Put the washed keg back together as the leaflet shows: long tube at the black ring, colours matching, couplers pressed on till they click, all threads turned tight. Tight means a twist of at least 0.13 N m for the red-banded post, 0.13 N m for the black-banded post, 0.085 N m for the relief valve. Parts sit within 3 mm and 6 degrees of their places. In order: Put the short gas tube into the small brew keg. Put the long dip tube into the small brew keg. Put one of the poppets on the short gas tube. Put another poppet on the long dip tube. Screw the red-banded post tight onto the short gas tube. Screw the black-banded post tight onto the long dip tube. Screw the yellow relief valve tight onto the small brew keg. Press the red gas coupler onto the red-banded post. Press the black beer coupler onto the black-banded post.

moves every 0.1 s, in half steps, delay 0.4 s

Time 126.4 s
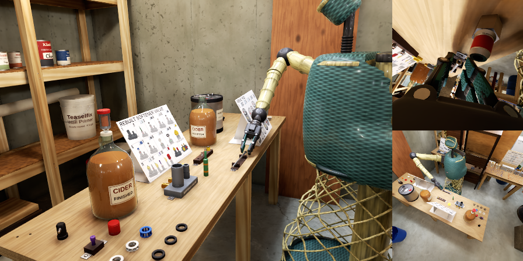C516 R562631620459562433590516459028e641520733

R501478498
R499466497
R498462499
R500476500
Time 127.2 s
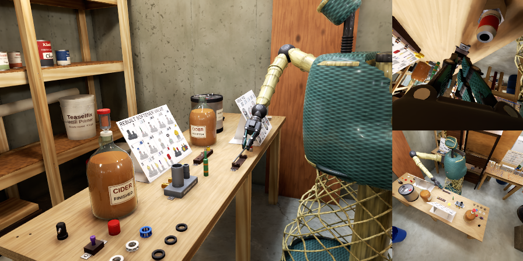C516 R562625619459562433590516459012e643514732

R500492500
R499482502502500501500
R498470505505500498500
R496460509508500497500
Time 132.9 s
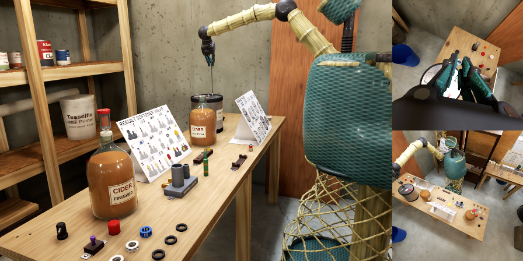C516 R523523757516578561597500474012e620457670

R501510498e497502501
R501510498e497502501
R500512500e497502501
R500510500e497502503
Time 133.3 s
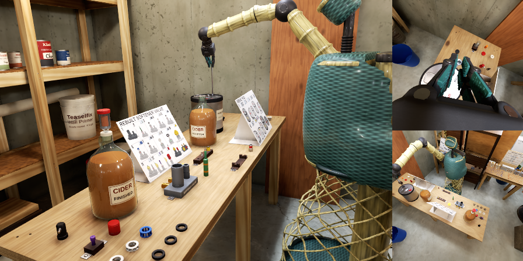C516 R523525757516578561597500474012e620457671

R498506499e497502501
Re498502499
hold
hold
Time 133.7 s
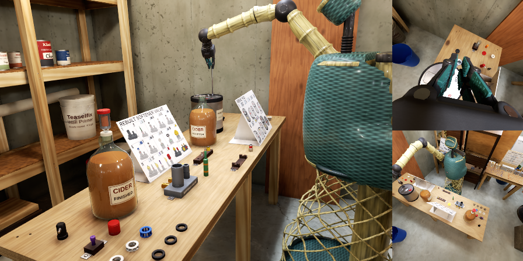C516 R523528757516578561597501474012e620458671

R501514498
R501534498
R500554500e490510507
R500570500e487516509
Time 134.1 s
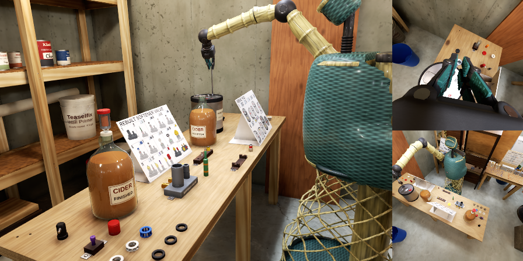C516 R523528757516578561597500474012e620458671

R502586501e481520509
R501596498e476524509
R501598498e474526510
R501596498e474530510
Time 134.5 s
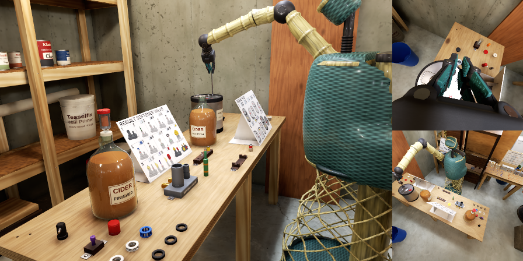C516 R523538757516578561597500474012e618459672

R501582498500500500500e476528509
R501566498e479524508
R501544498e484516506
R501530498e489510504
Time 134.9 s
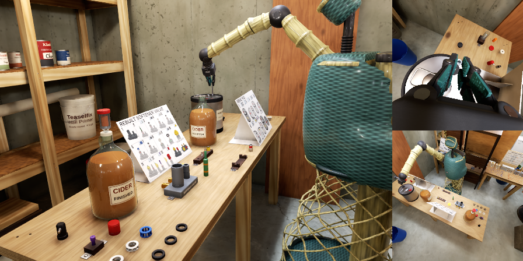C516 R523556757516578561597500474012e613464674

R501514498e495506502
Re499502502
hold
hold
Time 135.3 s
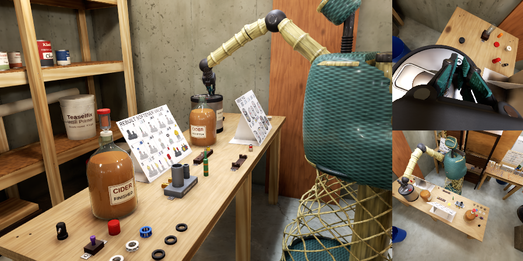C516 R523572757516578561597500474012e609470675

R501498498500500500512
hold
hold
hold
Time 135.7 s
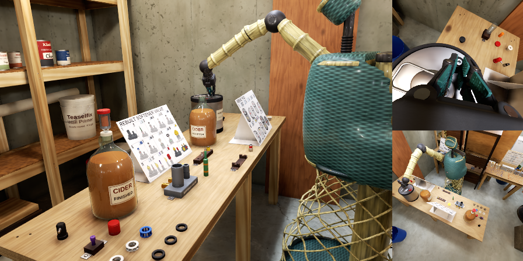C516 R523574757516578561597500474012e608470676

hold
hold
R500488500
R499474497500500500506
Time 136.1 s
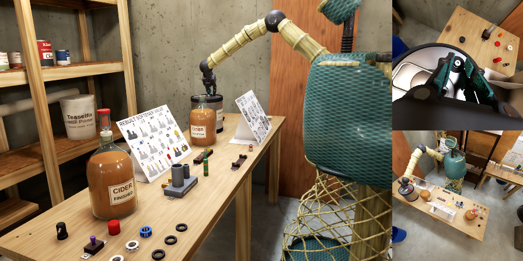C516 R524573757516578561597500474024e608470676

R498456486497496497500
R495446467494492495500
R491448441490488493500e525470487
R487458417487484490500e523470484
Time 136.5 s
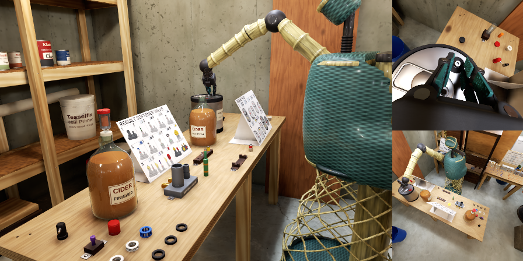C516 R523572757516578561597500474024e609470675

R484464403487482490500e519472478
R482470398487480490500e515474476
R483474396485480489500e512478479
R482476398485480489500e511480481
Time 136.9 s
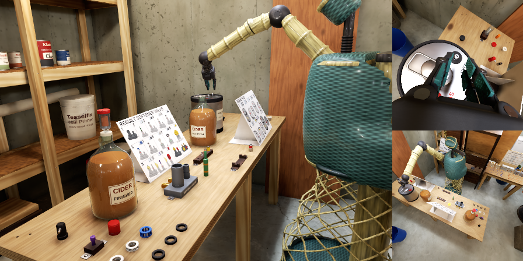C516 R522561747515581557598495482030e613464673

R482480398485480489500e508484482
R481480395484480491500e508486482
R484484394484480491500e506488483
R484490394486480492500e502492486
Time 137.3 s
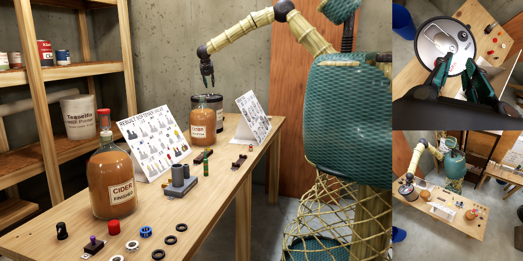C516 R519555728513584552599487496030e617458668

R481494395485478493500
R481500395485478493500
R484508394485480493500e491502487
R482514393485478493500e486508492
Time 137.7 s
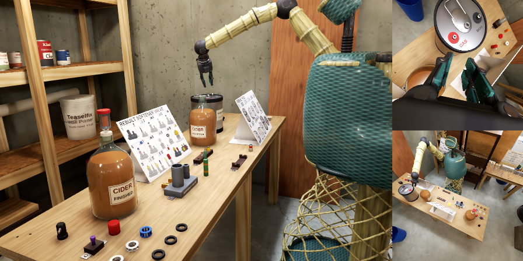C516 R515551702512589544597480515030e618455663

R480520397485478493500e483510490
R482526398485478493500e480510491
R484530399486478496500e477514492
R484534399486478496500e475516493
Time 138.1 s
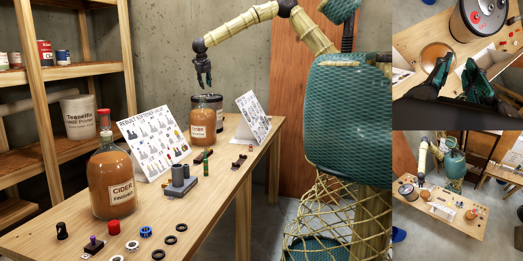C516 R511551681509592538592478531030e618453659

R483538400486478496500e470520493
R482542402486476498500e470522493
R484546403486476498500e468526492
R485550406487478499500e466530493
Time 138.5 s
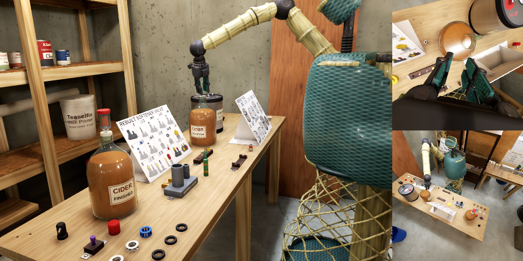C516 R507557656507595529583478551030e613456656

R487560413487478499500
R488570420487476499500
R489580432487476499500
R490588443487476501500e459550514
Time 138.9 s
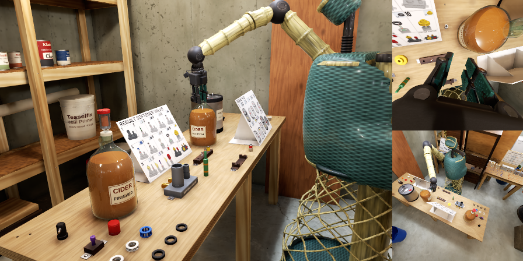C516 R503566634505598521572482567030e607460654

R493596457487476501500e459556523
R496600470488476501500e463558525
R497602481488478503500
R499602488488478503500
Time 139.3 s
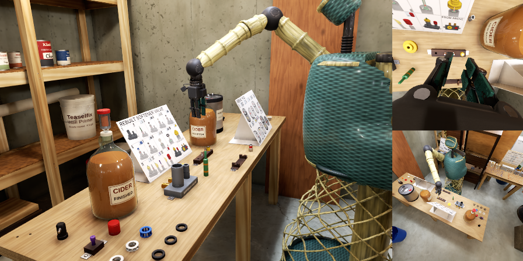C516 R501580619504599514561486578030e598468652

R499590497490480502500e473556530
R500576500493484501500e480550526
R502554501e487532514
R502532501499498502500
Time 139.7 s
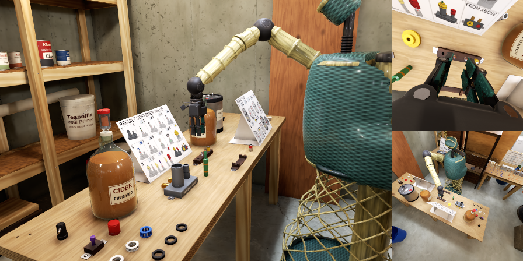C516 R500604611501600505543495590030e589481657

R500514500
hold
hold
hold
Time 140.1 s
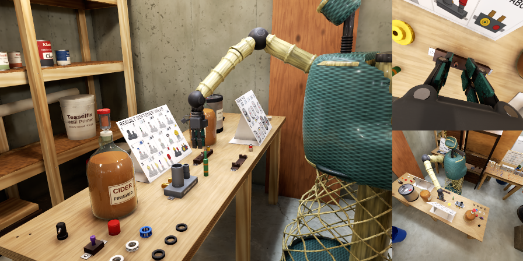C516 R500619611501600501535499594030e584492661

R501514498
R501530498498500499500
R500534500
R500526500
R502518501
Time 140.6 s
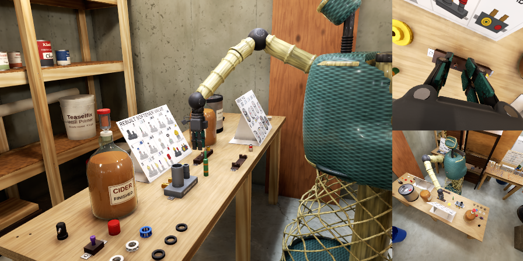C516 R500621611500600501535500594030e583493661

R500512500
R500510500
R500506500
hold
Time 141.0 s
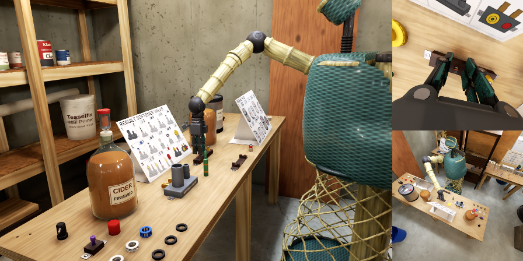C516 R500627611500600500535500594030e581496661

R500500500500500500478
hold
hold
hold
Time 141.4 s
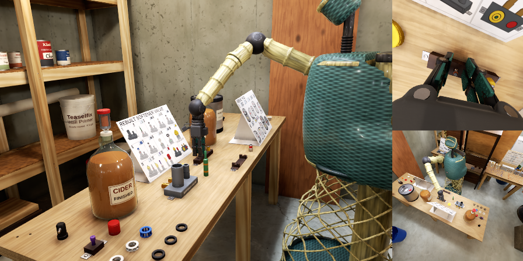C516 R500629611500600500535500594030e580498660

R500498500
R500492500e504498506
R500482500500500500497e507492508
R502474501500500500505e509486504
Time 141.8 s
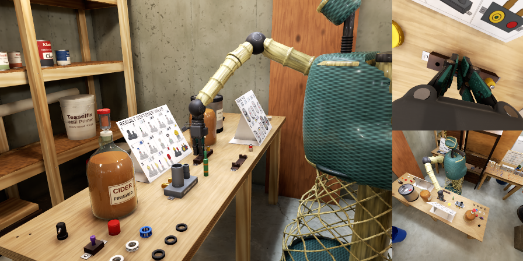C516 R500629611500600500535500594010e580498660

R500470500e513482506
R501480498e507490503
R501494498
R500500500
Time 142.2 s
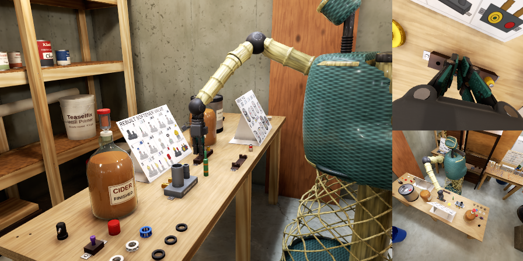C516 R500628611500600500535500594010e581497661

hold
hold
hold
hold
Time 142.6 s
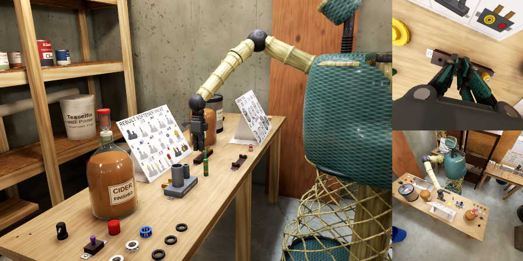C516 R500623611500600500535500594010e582495662

hold
R500502500
hold
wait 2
R500486500
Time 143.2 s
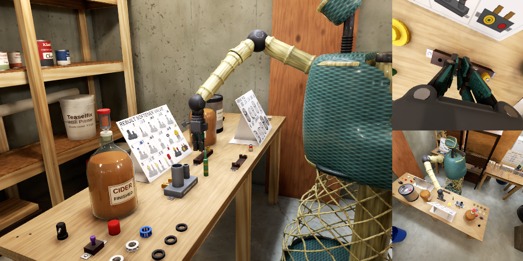C516 R500623611500600500535500594010e582495662

R500472500
R500452500
R500436500e523468508
R500416504e529460513
R500404509500500500500e535456514
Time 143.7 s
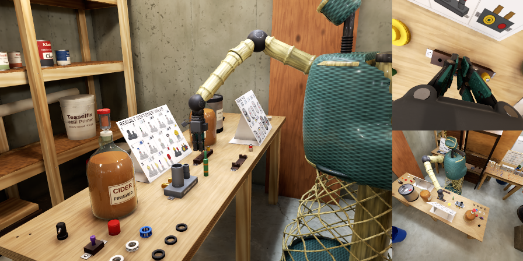C516 R500623611500600500535500594010e583494662

R502400516e540456518
R501402527e541458521
R501404538e541462525
R502410549e543468530
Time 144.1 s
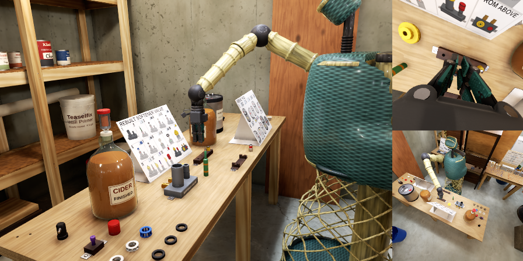C516 R500611611500600500535500594010e588487663

R503416561500500500500e544474535
R503422567e544478535
R504432574e540484538
R503438582
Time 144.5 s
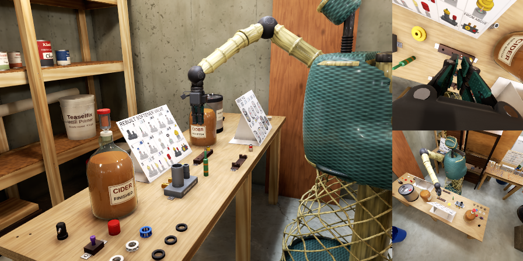C516 R500589616499600500535500594010e597477668

R505444588
R506450590
R505454592e535500540
R504458594e531506543
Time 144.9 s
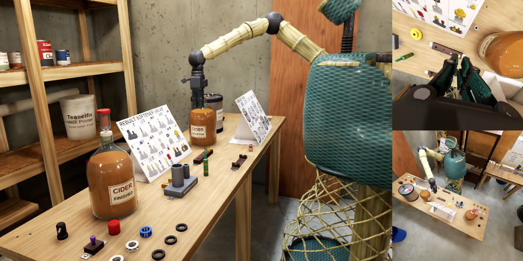C516 R501569632499600499534501594010e606472676

R505466596e529506537
R505470596e526508534
R504476598e524512535
R504484603e522514534
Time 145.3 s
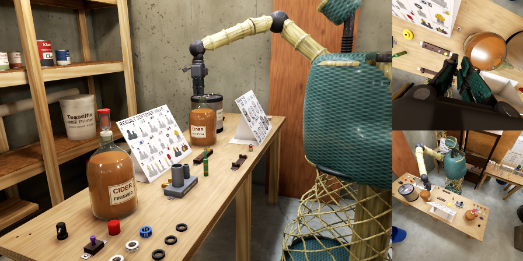C516 R502557652499600499534501594010e615471684

R506492604e519518535
R506498604
R505506601
R505512601
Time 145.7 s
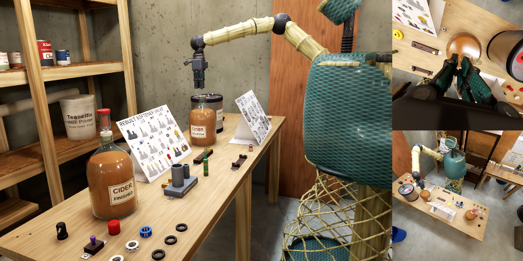C516 R503551671499600499534501594010e621473693

R505516601e509534535
R505520601501500503500
R506526599
R505532592
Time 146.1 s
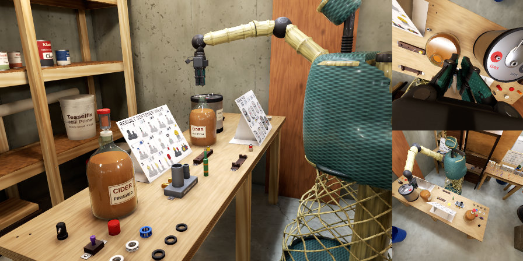C516 R504550694499600499534501594010e624478700

R505538572
R503544552
R501538527e498524514
R499528506
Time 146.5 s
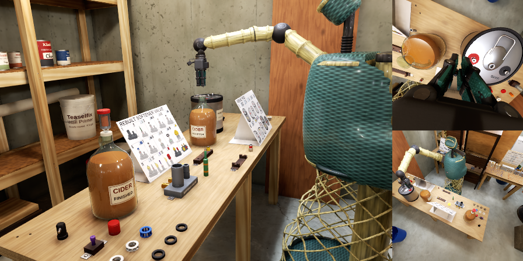C516 R506554720499600499534502594010e625485708

R499514497
hold
hold
hold
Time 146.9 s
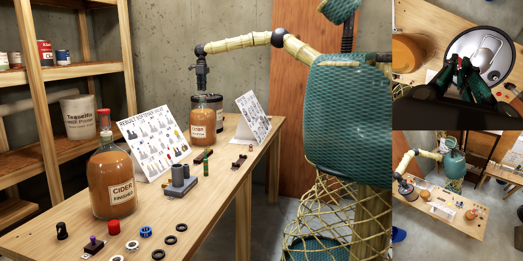C516 R506563732498600499534501594010e625492712

R504512500
R508520497
R505518498
R500512500
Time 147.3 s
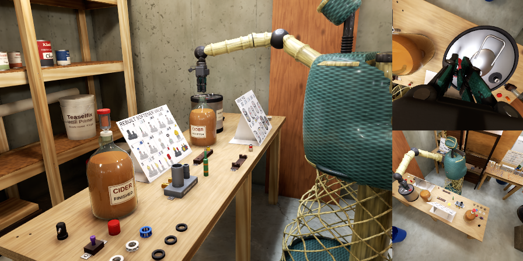C516 R506565732498600500534501594010e625492712

R501510498
R501508498
R500506500
R500506500
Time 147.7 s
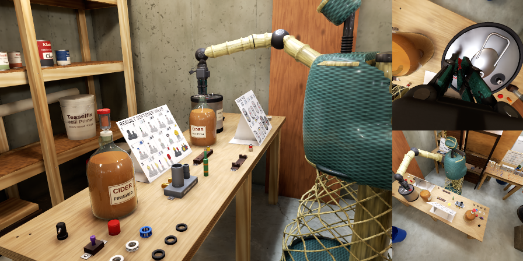C516 R507569732498600499534501594010e626493713

R501508498
R501508498
hold
hold
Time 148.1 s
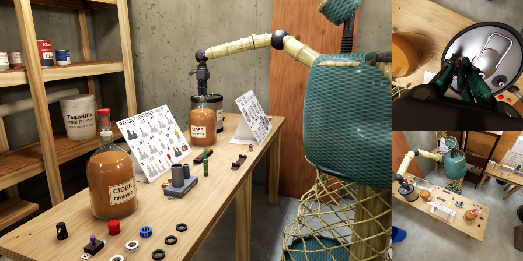C516 R507571732498600499534501594010e625494713

hold
R500500500500500500511
hold
hold
hold
